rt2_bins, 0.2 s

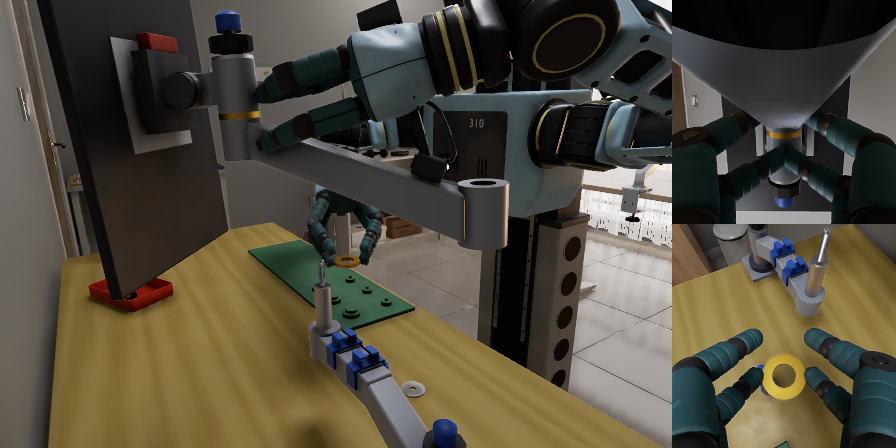R 488 143 967, 32 65 -69, 90 -44 0, 31, tips 19 -24 131, 19 23 131, -19 25 131, -19 -25 131. L 650 302 1166, 70 -65 -28, 69 73 2, 25, tips 20 20 129, 19 -21 131, -19 -5 124, -19 5 124. Base. Camera 794 665 1180, -47 -84 -27, -87 49 -4

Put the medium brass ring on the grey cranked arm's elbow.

0 147 151 149 128 128 133 183 128 128 128 128 128 128 128 128 128 128 129 128 128 128 128 128 128 128 232 128 128 128 128 128 128 128 128 128 128 128 128 128 128 128
